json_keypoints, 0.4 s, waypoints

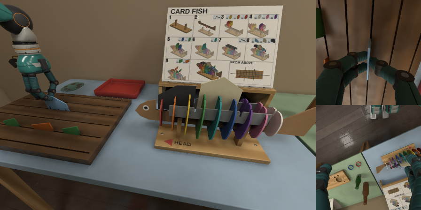R 317 -196 484, 0 0 -100, 0 100 0, 126, tips 0 -75 146, 12 74 147, -12 74 147. L 329 611 59, -5 -3 -100, 92 38 -6, 0, tips 0 8 145, 12 -7 146, -12 -7 146. Base. Head 32 32. Camera 185 47 283, 72 44 -53, 52 -85 0
{"right": {"points": [316.3, -195.4, 604.4, 316.7, -268.7, 484.5, 316.9, -122.6, 484.3], "thumb": [0.0, -74.9, 145.6], "index": [11.5, 73.6, 146.7], "middle": [-11.5, 73.6, 146.7]}, "left": {"points": [335.3, 614.2, 179.3, 338.0, 614.9, 58.9, 319.5, 607.4, 60.1], "thumb": [0.0, 8.2, 145.0], "index": [11.5, -7.4, 146.1], "middle": [-11.5, -7.3, 146.5]}, "base": [0.0, 0.0, 0.000], "head": [0.552, 0.560]}

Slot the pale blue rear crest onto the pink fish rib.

{"right": {"points": [316.0, -195.8, 604.5, 316.4, -269.0, 484.6, 316.6, -122.9, 484.4]}, "left": {"points": [335.8, 613.6, 269.0, 338.6, 614.2, 148.6, 319.8, 606.6, 149.8], "thumb": [0.0, -6.9, 137.5], "index": [11.5, 2.5, 141.5], "middle": [-11.5, 2.7, 141.5]}, "base": [0.1, 0.1, 0.000], "head": [0.550, 0.558]}
